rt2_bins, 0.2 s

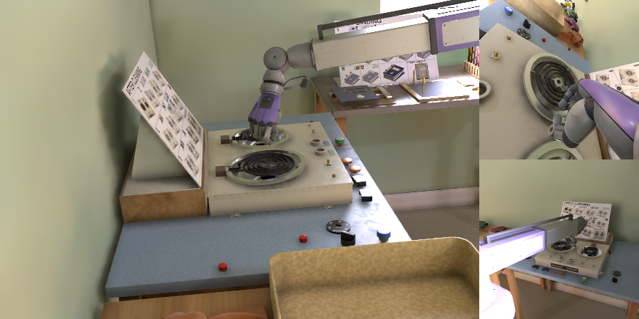R 829 51 95, 3 -10 -99, 31 95 -9, 1, tips 18 33 104, 19 62 105, 6 36 87, -9 31 79, -18 32 70. Base. Camera 744 1480 662, 11 -91 -39, -99 -9 -8

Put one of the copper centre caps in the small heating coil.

0 155 135 128 123 107 116 255 128 128 128 128 127 127 128 128 128 128 128 128 128 128 128 128 128 128
